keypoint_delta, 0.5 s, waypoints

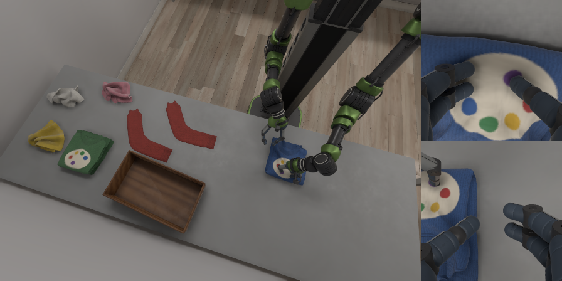R 302 929 329, -18 79 -59, -96 0 28, 24, tips 0 -21 146, 12 20 146, -12 20 147. L 403 1014 191, -1 100 -5, -96 0 28, 36, tips 0 27 146, 12 -26 147, -12 -26 146. Base. Camera 1835, 1 94 34, 100 -1 0

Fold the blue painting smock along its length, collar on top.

R499500501497499500505499497t500500500i500500500m500500500 L500514500504500499496500501t500499500i500499500m500500500 B500500500
